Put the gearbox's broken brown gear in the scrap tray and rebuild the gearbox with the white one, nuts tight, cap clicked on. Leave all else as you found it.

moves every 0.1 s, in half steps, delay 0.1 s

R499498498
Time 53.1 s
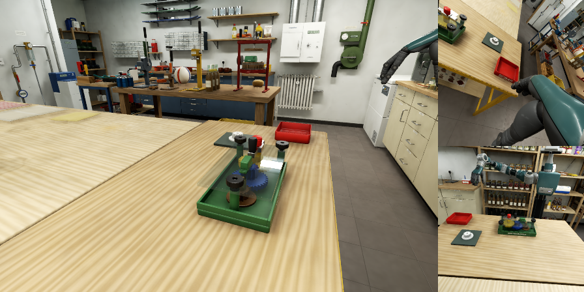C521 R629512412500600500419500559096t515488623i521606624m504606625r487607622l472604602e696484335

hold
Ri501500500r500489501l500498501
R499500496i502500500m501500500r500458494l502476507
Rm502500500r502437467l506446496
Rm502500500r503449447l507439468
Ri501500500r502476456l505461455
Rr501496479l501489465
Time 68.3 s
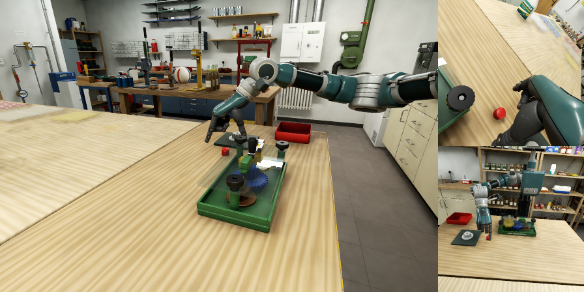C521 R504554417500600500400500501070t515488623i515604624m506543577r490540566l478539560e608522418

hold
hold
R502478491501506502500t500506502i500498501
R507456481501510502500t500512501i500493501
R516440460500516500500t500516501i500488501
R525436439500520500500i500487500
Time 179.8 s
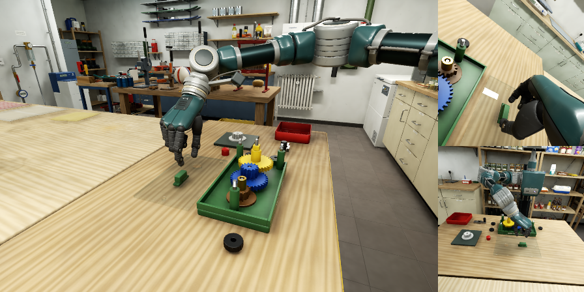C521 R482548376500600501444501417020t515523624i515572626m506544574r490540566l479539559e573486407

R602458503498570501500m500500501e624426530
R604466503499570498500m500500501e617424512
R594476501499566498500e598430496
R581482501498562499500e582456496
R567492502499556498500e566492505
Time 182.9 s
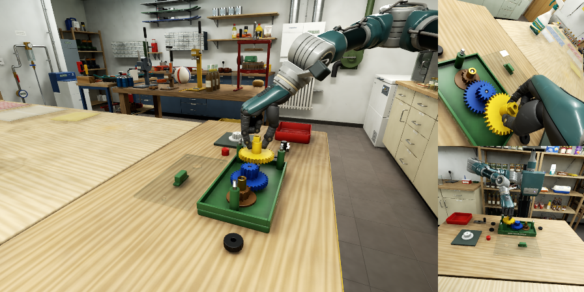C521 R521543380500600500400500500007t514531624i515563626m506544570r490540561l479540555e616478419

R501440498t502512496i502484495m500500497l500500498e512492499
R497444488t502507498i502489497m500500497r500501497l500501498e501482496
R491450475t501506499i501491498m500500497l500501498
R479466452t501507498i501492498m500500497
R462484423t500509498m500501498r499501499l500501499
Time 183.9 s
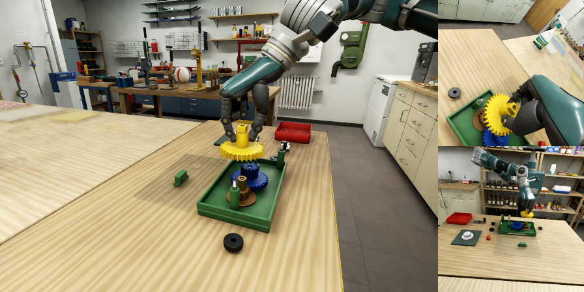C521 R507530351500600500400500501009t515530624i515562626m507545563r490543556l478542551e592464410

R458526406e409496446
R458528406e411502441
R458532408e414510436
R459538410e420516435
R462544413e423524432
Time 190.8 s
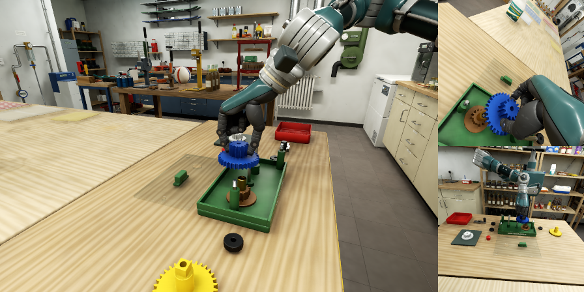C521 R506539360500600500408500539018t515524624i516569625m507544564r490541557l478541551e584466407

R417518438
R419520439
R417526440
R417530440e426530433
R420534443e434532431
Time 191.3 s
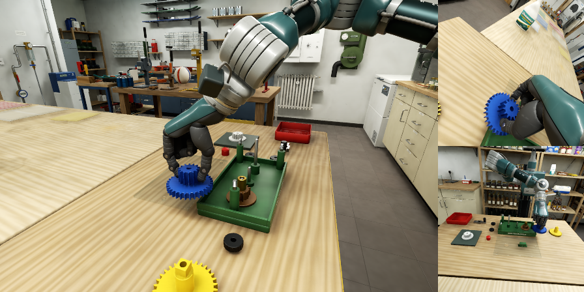C521 R482545343501600500408501539018t516523624i516569625m507545563r490542556l478541551e560469390

R428538447e441540435
R441542458e454540446
R457542470
R477538484
R492532492i501484496m500500499r500501499
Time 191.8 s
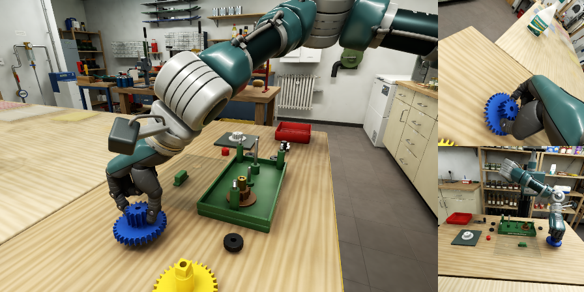C521 R464555331501600500408501539018t516523624i516569625m507545563r490542556l478541551e546478374

R499518498t501507499i501492499r500501500
Rt500499500i501500500m500500501r500499500
Ri501501500m500500501r500499500
Rt500499500i500501500
R501496498t500499500i500502500
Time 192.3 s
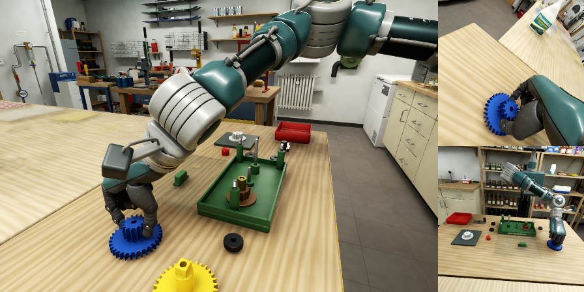C521 R463560330500600500408500539021t516521624i516570626m507545564r490541556l478541551e544482372

Rt500497500i500503500
R501486498t500491500i500509499m500499504r500499502l500499503
R502472499t500493500m500499507r500499506
R501460498i499505500m500498507r500499505l501497504
R503456497m499500506l501499505
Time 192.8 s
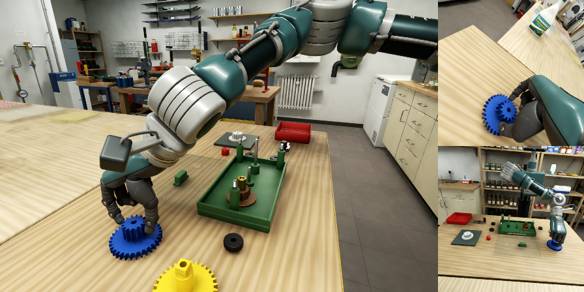C521 R462557330500600500408500539032t516515624i516578625m507544567r490540559l478540553e545480373

R503466497r500500502
R501484498m500500503r500500502
Rr500500502l500500502
Rm500500501r500500502
Rr500500502
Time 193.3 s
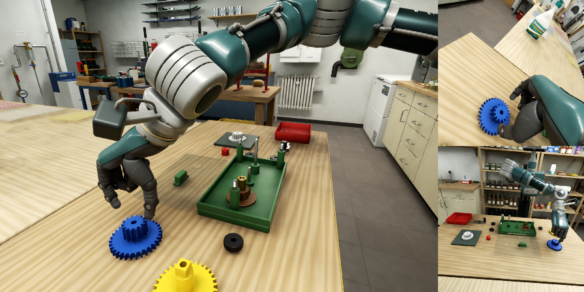C521 R463550330500600500408500539033t515513624i515580626m506543574r490540564l479539558e546477373

Ri501502500m500500501
Rt499494501i502509501m499501513
Rt499484501i505518501m499517537
Rt500478499i505519499m499541547
Rt500481498i506516498m500553535r500500501
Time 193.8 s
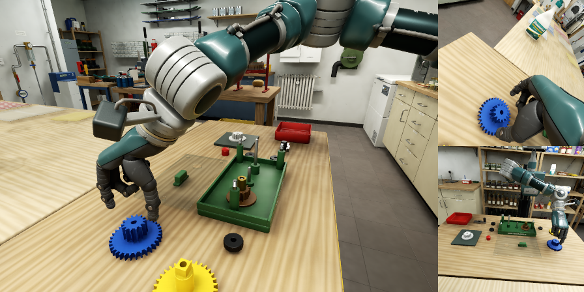C521 R463550330500600500408500539054t515503625i518594627m505550601r490540565l478539559e546477373

Ri505509498m501543514
Ri503505499m501527502
Rm501513500
Rm501501500
R513492503500496500500t500505501i500494501m500490500
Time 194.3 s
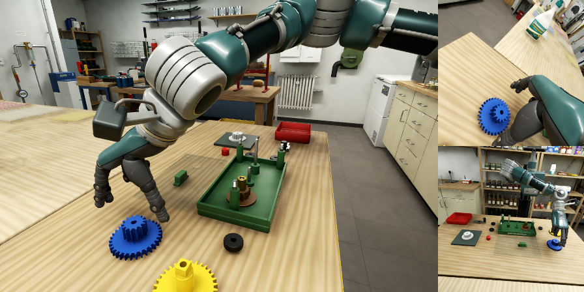C521 R463550330500600500408500539096t515488623i524606624m506605626r490540566l478539559e546477373

R530480512500492500500t500511501i500489501m500489500e519480526
R555472526500488500500t500515501i500488501m500488500e538468548
R578470537500482500500t500513500i500489500m500488500e556468568
R593474543500480500500t500512500i500489500m500488500e572474580
R595478545500480500500t500513500i500489500m500488500e577480578
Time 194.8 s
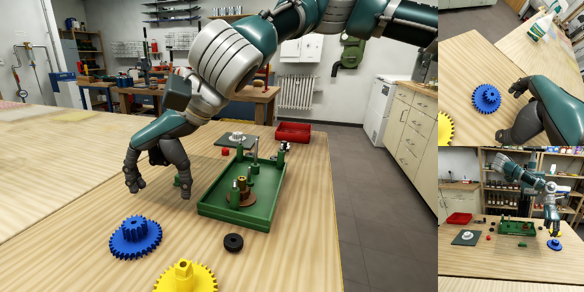C521 R476545337500600500404500529069t515504624i524590626m506587625r490540566l478539559e554471384

R595484545502480499500t500513500i500489500m500488500e583486575
R597488544501480498500t500511500i500489500m500488500e588494571
R590492540499478498500t500510500i500488500m500495500e588502565
R580498536499478498500t500502500i500494500m500496500e584508556
R561508527501482498500t500502500i500496500e565514542
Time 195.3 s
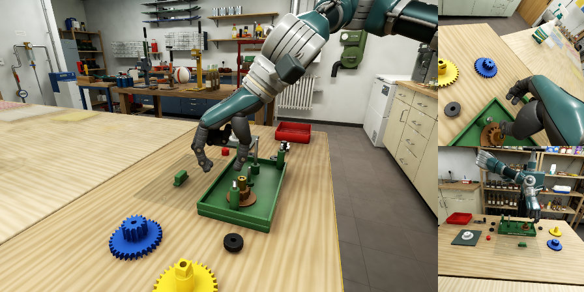C521 R501541349499600500400499509036t515521624i524572626m506572626r490540566l478539559e578468404

R542518518502488499500i500498500e545516529
R523516508500494500500t501507499i500495499m500496499r500500498l501500499
R511508501t500501500i500499500m500499500r500500499l501500500
Rt500501500r500500501
Rm500502500r500500501l500500501
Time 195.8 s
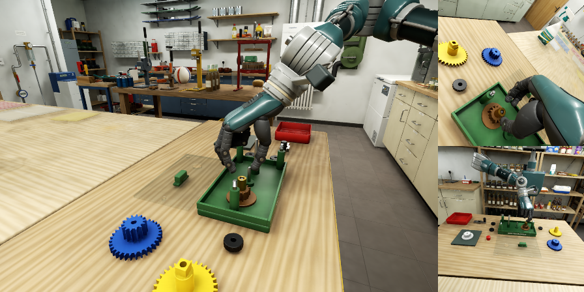C521 R510544353500600500400500502029t515524624i524568625m506568625r490540565l479539559e588471411

Rm500501500
R499512498
R499532498i500499500
R499542498t500505500i500494500m500495500
R499538498
R501524498i500494500m500495500
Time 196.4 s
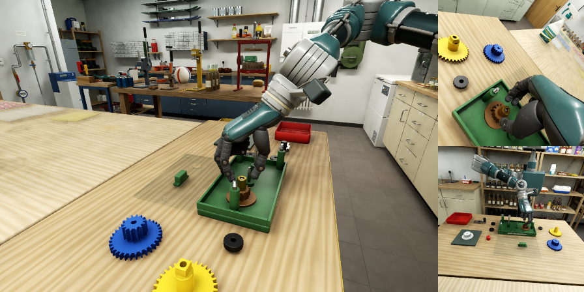C521 R509550353500600500400500502029t515525624i524568626m506569625r490540566l479539560e586474411

Rt500504500i500494500m500495500
Rt500504500i500494500m500495500
Rt500504500i500494500m500495500
Rt500504500i500497500m500495500
Rt500504500i500499499m500495500
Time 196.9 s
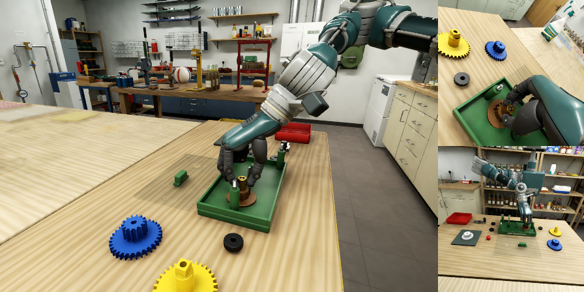C521 R509553353500600500400500502013t515531624i524559626m506560625r490540566l479539560e586476412

R501500498t500499500m500495500
Rt500504499i499495499m500499499
Rt500508497i499492498m500497497r500500498l500500498
Rt501511497r500500497l501500497
Rm500496498r500500497
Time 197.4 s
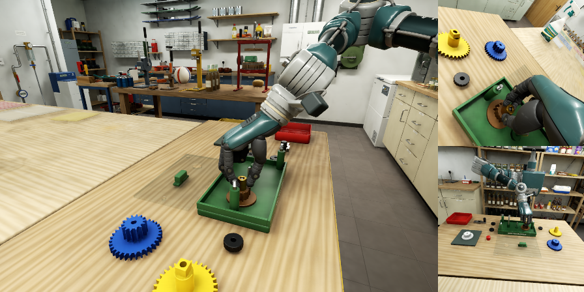C521 R509553353500600500400500502010t515532624i524558626m506557625r490540566l479539559e586476412

Rr500500497l501501497
Ri498493498r500500497
R501486498r500500497l500500498
R501466498t502510497r500500497l500500498e509476495
R499448496l500500498
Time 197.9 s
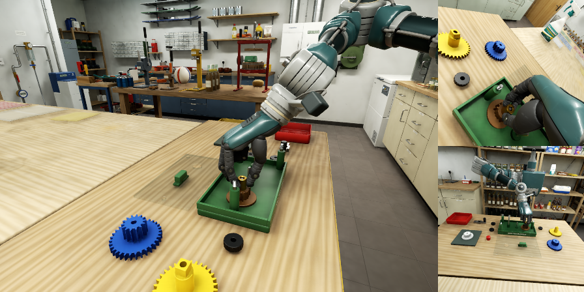C521 R509552353500600500400500502009t515533624i524557626m506557625r490540561l479540555e586475412

R498438494r500501497l500501498
R480444481t501511497i498492497l500501498
R452458455t502512496m500495498
R433490437t502513496i498491497r500501499l500501499e422482451
R427526431l500501499e410502444
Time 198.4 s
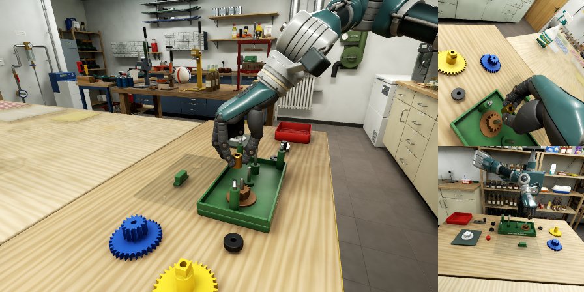C521 R504538349500600500400500502009t515533624i524557626m506557625r490541557l479541552e583467407

R436556439500498500500e414526449
R447574450r499501499e426542458
R464576466
R482572480
R493558489
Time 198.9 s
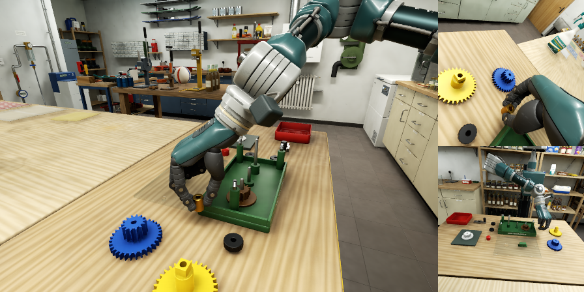C521 R488553334501600500400501501009t515534624i524557626m507557625r490542556l478542551e562474394

R499540496t502512496i498492497m499495498r500501499
R501522498t501506499i499496499m500498499r500501500
Rt500499500i500501500m501500500r500499500
R501498498m500501500r500499500
Rt500499500i500502500m500502500
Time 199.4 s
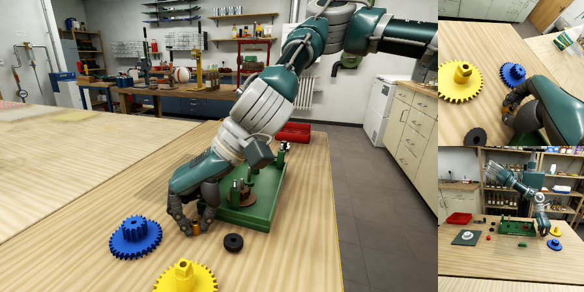C521 R487563333500600500400500501010t515532624i525557626m507558625r490542556l478542551e559480393

Rt500499500i500502500m500503500
Rt500497500i500503500m500504500
Rt500491500i499511499m500509500r500499504l500499501
Rm500509500l501498505
Rt500496500r500499507l500499504
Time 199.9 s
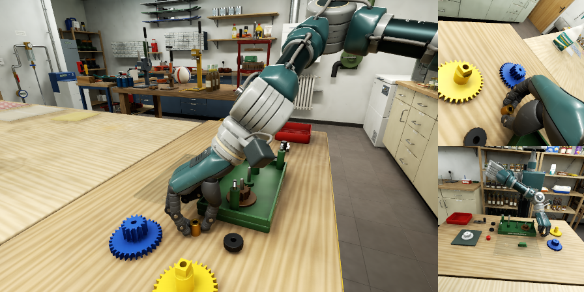C521 R487562333500600500400500501020t515528624i525563626m507563625r490541557l478542551e559480393

Rl501498504
R501490498t500498500i500503500m499503500r500500504l501498503
R501470498t500492500i500508500m499508500r500500502l501499503e506476498
R504446501500504500500t500490500i500509500m500510500r500500502
R515426508500510500500
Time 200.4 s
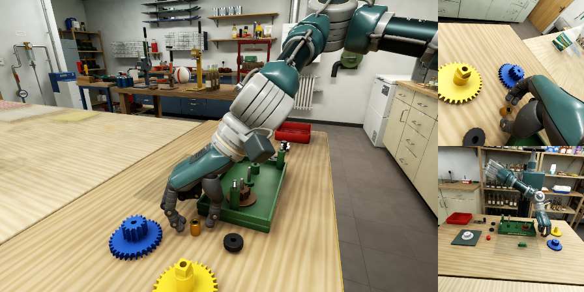C521 R487560334500600500400500501036t515521624i524573625m506572625r490540564l479538558e559478393

R529420523500516500500r500500501l500500501
R545426537502520499500m500501500l500500501e552452525
R559444548502524499500e560460531
R567466554500526500500e564476536
R565490555499526498500e558492536
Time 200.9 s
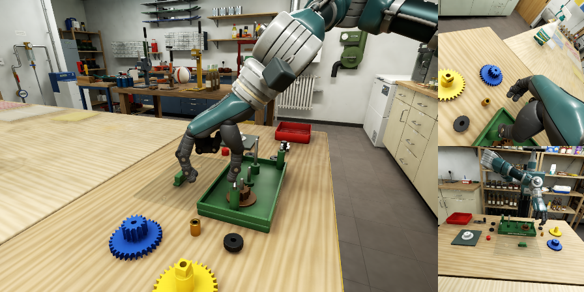C521 R496541342500600500401500517051t515514624i524580625m507580625r490540566l479539559e571466399

R554514547501526498500e541504528
R540530533502522499500e519514518
R523536515502516499500e501516510
R511530503500510500500e492514502
R504516499
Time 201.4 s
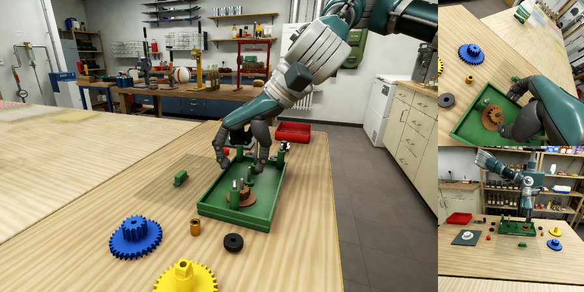C521 R509544353500600500407500537051t515514624i524580625m507580625r490540566l479539559e580467405

R502504499500502500500
hold
hold
R499516496
R498532494
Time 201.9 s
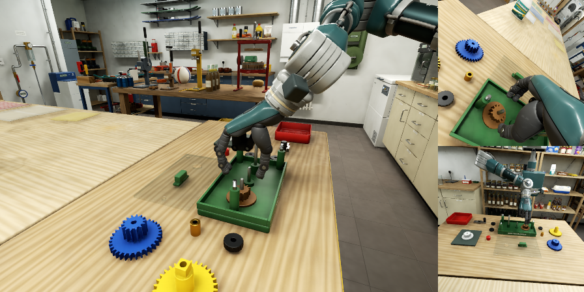C521 R509547353500600500408500540051t515514624i524580625m507580625r490540566l479539559e579468405

R499542496
R501542498t500503500i500497500m500497500
R503536497t500506500i500495500m500495500
R501524498i500495500m500495500
R501510498t500505500i500495500m500495500
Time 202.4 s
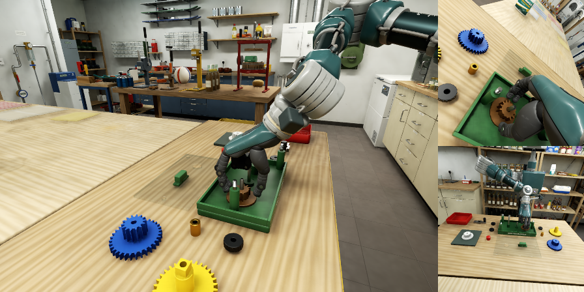C521 R509558353500600500408500539044t515517625i524576625m507576625r490540566l479539559e576474406

R501502498t500504500i500495500m500495500
Rt500504500i500495500m500495500
Rt500504500i500495500m500495500
Rt500504500i499500500m500495500
Rt500505500i500501500m500495500
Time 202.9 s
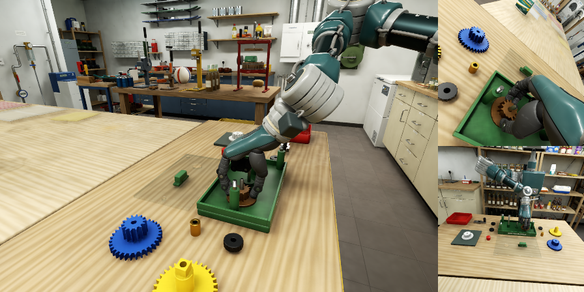C521 R509558353500600500408500539031t515523625i524570626m506569625r490540566l479539559e575475406

Rt500505500m500495500
Rt500500499m500495500
Rt500506498i500496499m500497498
Rt501513496i499493498m499495497r500500497l500501498
Rt502519495i499491498m499493496l501500497
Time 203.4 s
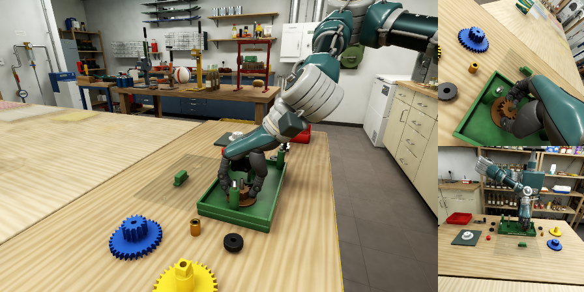C521 R509558353500600500408500539027t515526624i524571625m507565625r490540566l479539559e575475406

Rt501517496r500500497l501501497
R501496498t500511498i499495500m500495499r500500497l501501498
R499478498r500500497l501500498e505482495
R499458498i499495499m500494498l500500498
R501446498t500512497r500500497l500500498
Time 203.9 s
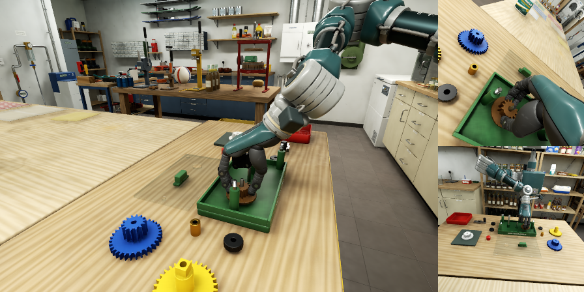C521 R509555353500600500408500539025t516527624i524569626m506565625r490540561l479540555e576474405

R501442498t500511497l500500498
R502438501r500501497l500501498
R507436511t500513497i499495499l500501498e534470503
R525442539t500514496i499494498m500493497e566476521
R543454567t500515496r500501499l500501499
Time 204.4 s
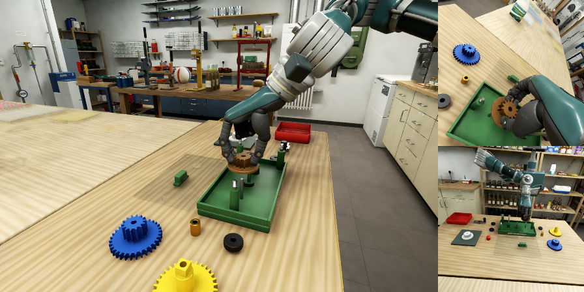C521 R510539355500600500408500539025t515527624i524569625m506565625r490541557l479541552e583466406

R554470585
R556484592i499494499r500501499
R556492592t500515496r499501499e617542534
R556498592e613556525
R556502591e609576520
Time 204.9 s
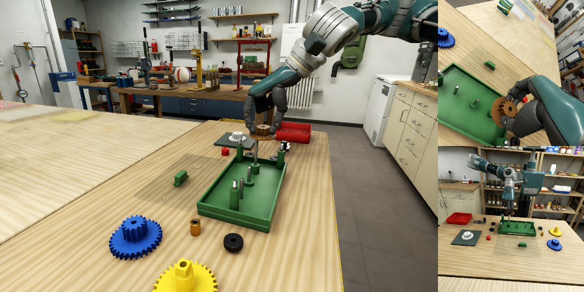C521 R525533380500600499408500539025t515528624i524569625m506565625r490542556l478542551e612471417

R556506592e606580510
R557510594
R556510592502500499500
R554512593
R554514593
